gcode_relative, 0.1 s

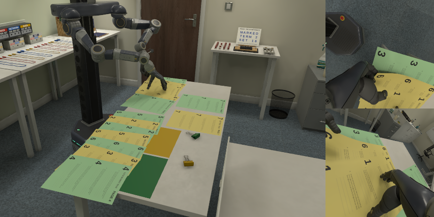R 615 77 782, -1 -15 -99, 50 86 -13, 96, tips 15 -12 123, 21 106 124, 4 106 125, -13 107 122, -28 104 102. L 454 208 805, 89 -11 -44, 43 -5 90, 25, tips 15 -19 124, 15 -74 125, 6 -44 74, -10 -40 66, -21 -39 60. Base. Camera 1779 -1185 1490, -58 67 -45, 75 67 3

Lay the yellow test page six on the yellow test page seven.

T2 G91 G1 X-0.6 Y0.3 Z-0.9 A0.0 B0.0 C0.0 S20.2
T2 M100 (thumb) -0.1 -6.1 0.0
T2 M100 (index) 0.7 4.4 0.2
